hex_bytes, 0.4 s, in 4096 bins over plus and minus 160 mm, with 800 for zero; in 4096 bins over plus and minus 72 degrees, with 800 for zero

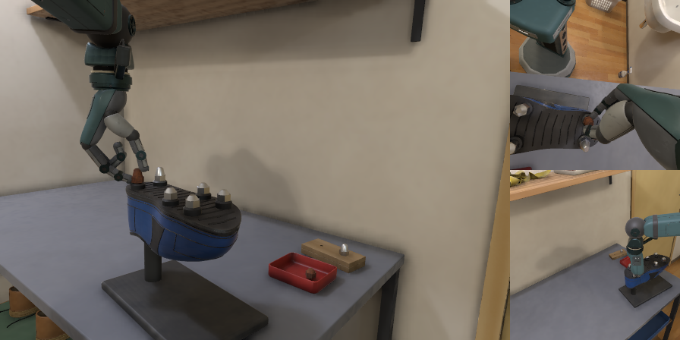R -200 114 595, 59 80 14, -78 60 -17, 7, tips 15 32 124, 15 62 125, 7 44 71. Base. Camera 328, 1 17 98, 100 -4 0

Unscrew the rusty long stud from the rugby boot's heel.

82D7EC7FF80054E46DFFF80B80D8007FE7ED7FA800800800800800800
